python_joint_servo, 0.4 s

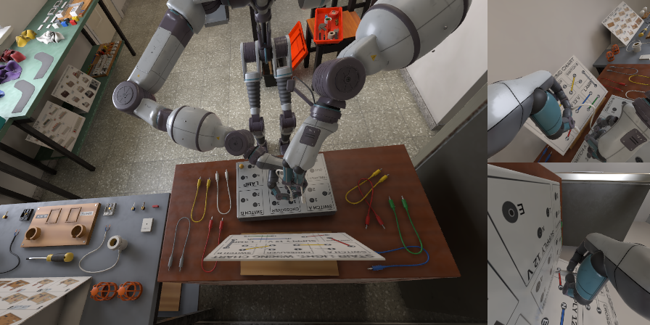R joints 87 43 -82 109 19 -22 -12, 781 27 95, 86 16 -49, -9 98 15, 0, tips 23 42 133, 28 66 135, 9 55 79. L joints -39 142 60 108 65 -37 57, 778 30 252, 16 -8 -98, -85 50 -18, 0, tips 24 -48 134, 28 -64 136, 9 -56 79. Torso joints 463. Base. Camera 1030 -27 799, -49 -12 -86, 3 99 -16
right.servo_j([1.525, 0.744, -1.430, 1.901, 0.328, -0.376, -0.207])
right.gripper.move(0.000)
right.move_thumb(0.023, 0.042, 0.133)
right.move_index(0.028, 0.066, 0.135)
right.move_middle(0.009, 0.055, 0.079)
left.servo_j([-0.679, 2.476, 1.051, 1.893, 1.134, -0.648, 1.002])
left.gripper.move(0.000)
left.move_thumb(0.024, -0.048, 0.134)
left.move_index(0.028, -0.064, 0.136)
left.move_middle(0.009, -0.056, 0.079)
torso.move(0.463)
base.move(0.000, 0.000, 0.000)

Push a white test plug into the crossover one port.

right.servo_j([1.527, 0.744, -1.431, 1.900, 0.329, -0.376, -0.208])
right.move_thumb(0.026, 0.059, 0.125)
right.move_index(0.030, 0.051, 0.126)
left.servo_j([-0.680, 2.477, 1.051, 1.892, 1.133, -0.647, 1.004])
left.move_thumb(0.025, -0.057, 0.129)
left.move_index(0.030, -0.055, 0.130)
left.move_middle(0.009, -0.056, 0.078)
